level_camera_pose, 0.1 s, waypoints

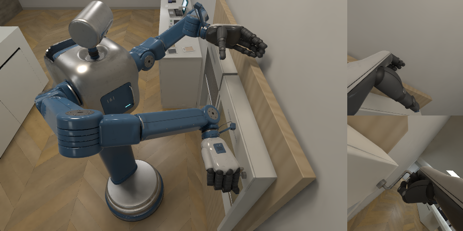R 181 709 272, 3 82 -57, 25 -56 -79, 0, tips 49 92 145, 29 59 90, 7 58 91, -14 54 83, -31 53 77. L 266 413 705, 24 15 -96, -97 9 -23, 136, tips 21 15 175, 30 -148 177, 6 -149 178, -18 -150 173, -40 -147 146. Camera 2265, 0 74 67, 100 0 0
R545677318503582443525444421000t500500500i500500500m500500500r500500500l500500500 L567603426524515404403509477136t500500500i500500500m500500500r500500500l500500500

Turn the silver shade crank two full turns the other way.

R545681309504582443524444421000t499501499i500500501m501500500l501500500 L566603426524515404403509477136
